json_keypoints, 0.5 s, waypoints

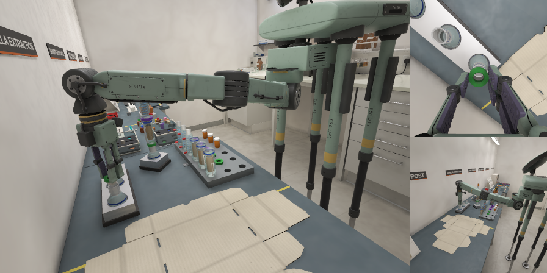R 893 61 918, 0 0 -100, -71 71 0, 34. Base. Camera 831 650 1200, -34 -87 -36, -91 40 -8
{"arm": {"points": [892.6, 60.7, 1037.7, 911.7, 41.5, 917.6, 873.4, 79.9, 917.7]}, "base": [0.0, 0.0, 0.000]}

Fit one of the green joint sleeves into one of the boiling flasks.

{"arm": {"points": [891.6, 61.4, 1031.4, 909.3, 43.5, 911.4, 873.6, 79.3, 911.4]}}
